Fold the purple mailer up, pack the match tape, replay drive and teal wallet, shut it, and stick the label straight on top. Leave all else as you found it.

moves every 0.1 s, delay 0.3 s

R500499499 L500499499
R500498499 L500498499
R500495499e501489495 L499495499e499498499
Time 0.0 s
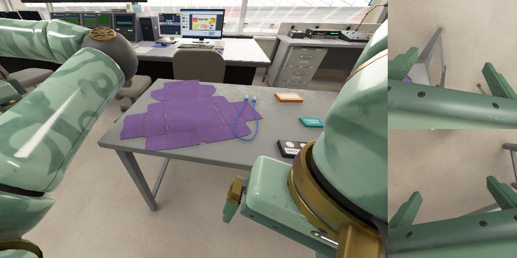C543 R527562256500600501411500545110e597524251 L390565317501600500411501545110e461520318 E526542

R499490499e501479490 L499490499e498494497
R499485498501500500500e500476488 L499485498501500500500e499490495
R499482498e500473487 L500482498e499487493
R500479499e499471486 L500479499e498484493
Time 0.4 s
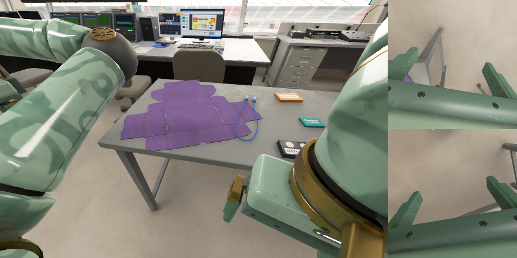C543 R527561256500600500411500545110e597523251 L390564318501600500411501545110e461521318 E526542

R500478499e499472487 L500478500e497482492
R500479499e498475488 L500479499e498483492
R500479499e498474488 L500478499e498482492
R500482499e498478490 L500482500e498485493
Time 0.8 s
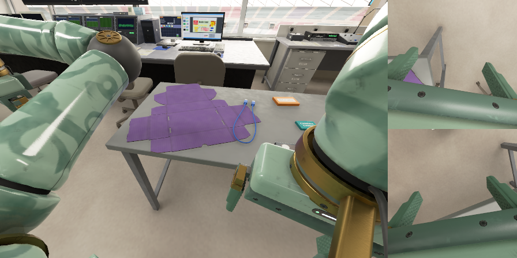C543 R529560260500600501411499545110e599517248 L392563322501600500411501545110e463521319 E526542

R500483500e498479490 L500484500e498486493
R500479500e497474489 L499479499e498482492
R500479499e497475489 L499479498e498482492
R500480499e497476490 L500480499e498482492
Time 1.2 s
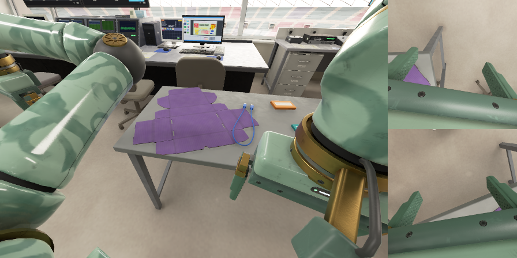C543 R531560264500600501411500545110e601516248 L394563326501600500411501545110e465524320 E526542

R500479500e497474489 L500479501e498481492
R500478499e497474490 L500478500e498481492
R500477499e497474490 L500477499e498481492
R500478500e496474490 L500477500e497480492
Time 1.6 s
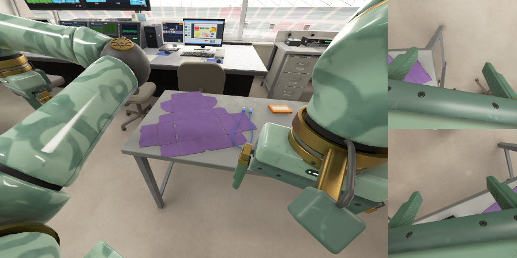C543 R533561269500600501411500545110e602514247 L397564331501600500411501545110e466525321 E526542

R500479500e496475491 L500478500e498480493
R500480500e497477492 L500480500e498482494
R500481500e497479493 L500481499e498484494
R500480499e497478493 L500480499e498483494
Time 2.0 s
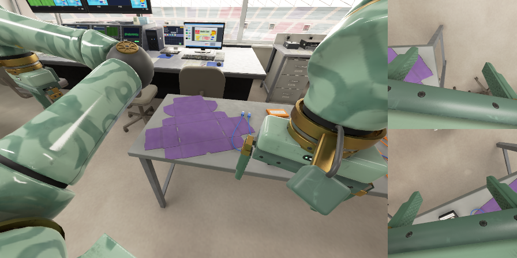C543 R536561274500600501411500545110e603512247 L399564335501600500411501545110e468526322 E526542

R500479499e496476492 L500479500e498481494
R500482499e497480494 L500482500e498484495
R500482500e497480494 L500482500e498484495
R500480501e497478494 L500480500e498482495
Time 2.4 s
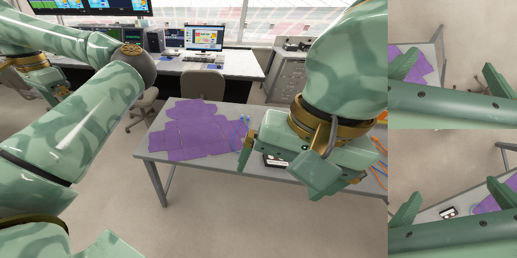C543 R537561278500600501411500545110e603511247 L401564339501600500411501545110e469527323 E526542

R500480500e497478494 L500480499e498482495
R500481499e497478494 L500481499e498483495
R500480500e497477494 L500480500e498483495
R500479500e496476494 L500479500e497481495
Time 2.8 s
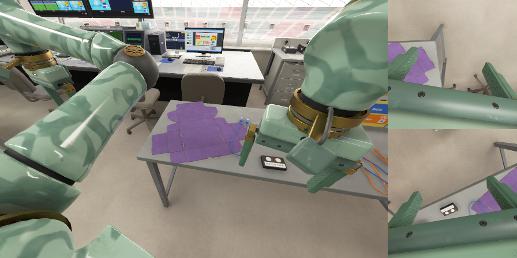C543 R539562281500600501411499545110e604511248 L403565342501600500411501545110e470528324 E526542

R500481500e497478495 L500481500e498483496
R500484500e497480496 L500484500e498487496
R500489500e498484497 L500489500e498491497
R500494500e499491498 L500493500
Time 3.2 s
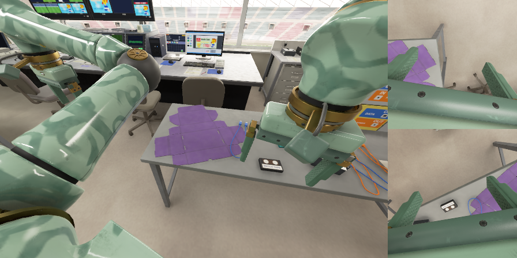C543 R541563284500600501411499545110e604510248 L404566346501600500411501545110e470530325 E526542

R500498500499500500500e499496499
Re499499500
hold
hold
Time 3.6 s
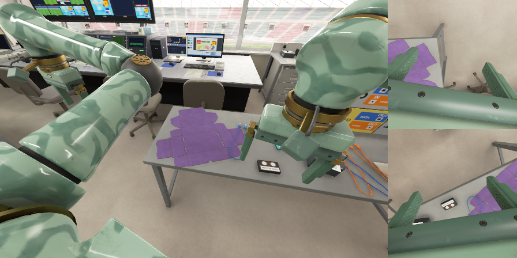C543 R541565286500600501411500545110e604511249 L405568347501600500411501545110e471533325 E526542

hold
E497501
L500500500 E479506
E449515
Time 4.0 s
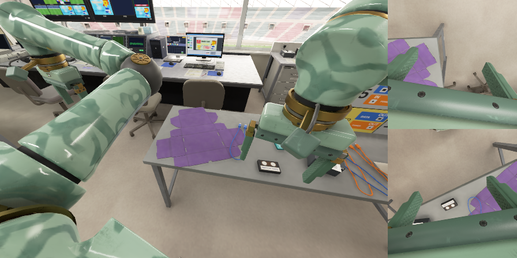C543 R541564286500600500411500545110e604510249 L405567347501600500411501545110e471532325 E526542

E417524
E395530
E390531
E404527
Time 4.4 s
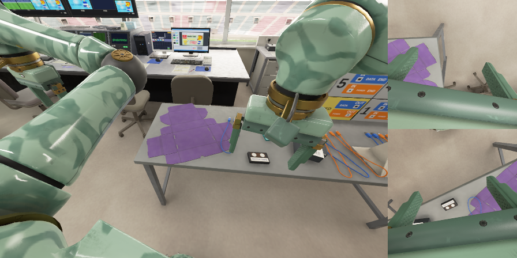C545 R533563291500600500406500533110e600509262 L390566334501600500406501533110e458532321 E519544

E435519
hold
hold
hold
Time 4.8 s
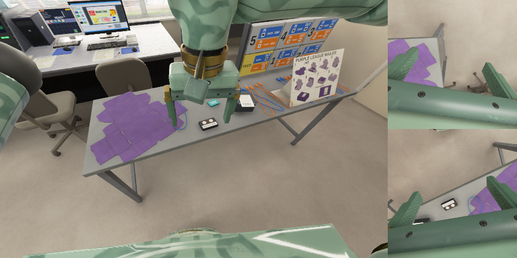C552 R501560300500600500401500489110e574506303 L354563278501600501401501489110e421528295 E493551

hold
hold
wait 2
B501500501
B503500505
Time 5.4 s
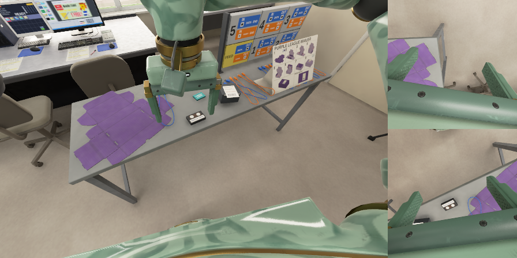C553 R496560301500600500402500481110e568505309 L350563267501600501402501482110e416528289 E489553

B506500509
B508500514
B511500518
B513500522
B515501525
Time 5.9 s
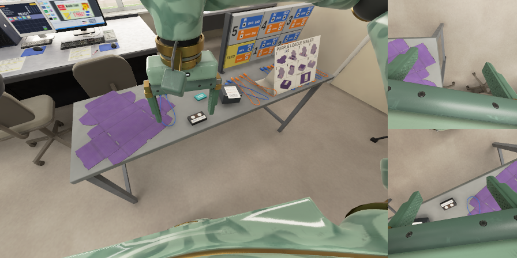C553 R496560301500600500402500481110e567506310 L350563267501600501402501482110e415528289 E489553

B518501529
B520501532
B522501535
B523501537
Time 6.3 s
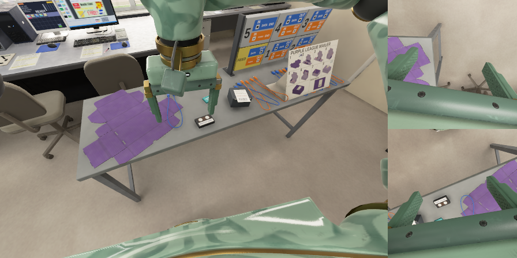C553 R496560301500600500402500481110e566506311 L350563267500600501402501482110e414528289 E489553

B524501539
B525501541
B526501542
B527501543
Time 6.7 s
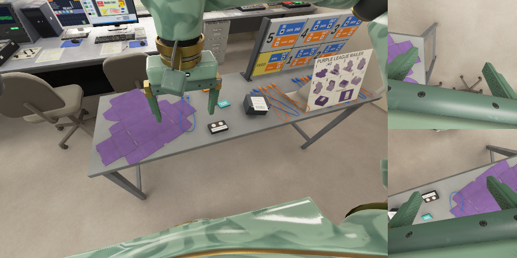C553 R496560301500600500402500481110e568505309 L350563267501600501402501482110e415528289 E489553

B527501544
B527501544
B527501543
B526502542
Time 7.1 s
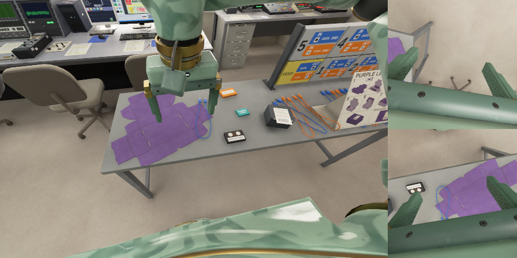C553 R496560301500600500402500481110e568505309 L350563267501600501402501482110e416528289 E489553

B525502541
B524501539
L500499499 B523500537
B521501534
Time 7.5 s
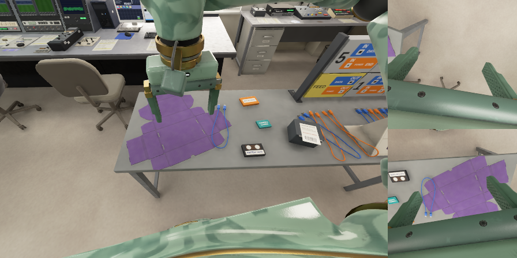C553 R496560301500600500402500481110e566505311 L350563267501600501402501482110e414528289 E489553

B519501531
B517500528
B515500525
B513501521
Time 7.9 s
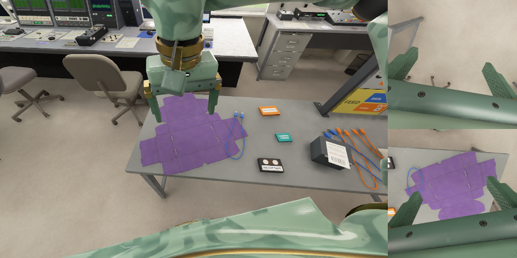C554 R496560301500600500402500481110e567505309 L350562267501600501402501482110e415528289 E489553

B511501517
B508500513
B505500509
B503500504
